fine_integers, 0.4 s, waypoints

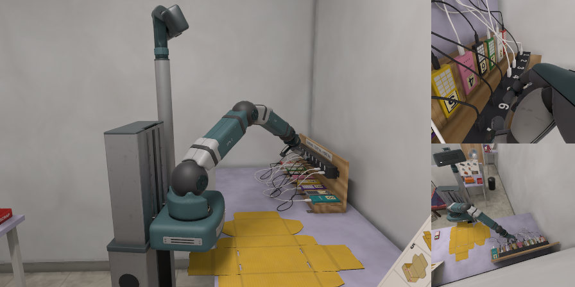R 512 669 189, 70 14 -70, -19 98 0, 15, tips 17 26 107, 17 68 108, 7 44 75. Base. Camera 264 -845 580, -14 97 -20, 99 14 -3
51246,66941,18916,-2245,23345,951,1463,1735,2617,10666,1711,6808,10758,663,4352,7462,0,0,0

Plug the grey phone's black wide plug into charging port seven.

48259,61920,21894,-2278,23251,971,4757,1584,385,12431,1496,9023,12562,664,4354,7475,8,0,-7
